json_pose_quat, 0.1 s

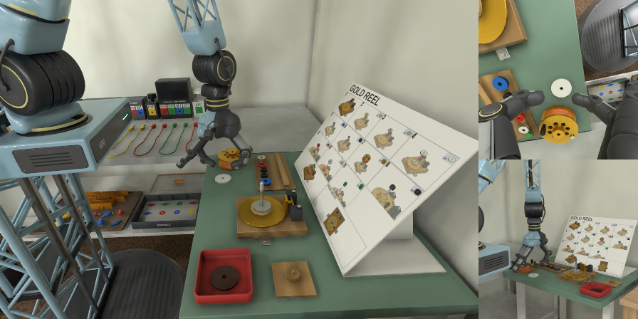R 463 2 53, 1 -1 -100, -92 39 -1, 46, tips 0 -36 158, 30 123 158, 0 34 160, -30 120 161. Camera 444 -643 420, 9 88 -47, 99 -12 -4
{"arm": {"position": [0.463, 0.002, 0.053], "rotation": [0.001, -0.553, 0.833, -0.006], "gripper": 0.046, "thumb": [0.000, -0.036, 0.158], "index": [0.030, 0.123, 0.158], "middle": [0.000, 0.034, 0.160], "ring": [-0.030, 0.120, 0.161]}}

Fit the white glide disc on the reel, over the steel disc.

{"arm": {"position": [0.458, 0.014, 0.037], "rotation": [0.000, -0.579, 0.816, -0.002], "thumb": [0.000, -0.036, 0.157], "index": [0.030, 0.124, 0.157], "ring": [-0.030, 0.124, 0.157]}}
